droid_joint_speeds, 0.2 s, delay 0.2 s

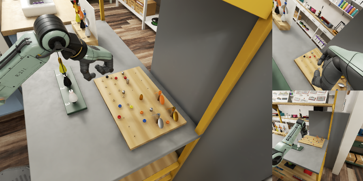R joints 16 16 109 15 -88 -19, 636 -89 130, 3 1 -100, 99 13 3, 9, tips 22 36 128, 24 77 130, 8 52 89, -13 48 80. Torso joints 720. Base. Camera 408 -553 570, 48 51 -72, 77 -64 6

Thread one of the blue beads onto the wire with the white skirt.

[0.31, 0.20, -0.66, 0.25, 0.28, -0.48, 0.92, 0.000, 0.000, 0.000, 0.000, 0.000, 0.000, 0.000, 0.000, 0.000, 0.000, 0.000, 0.000, 0.000, 0.000, 0.000, 0.00]
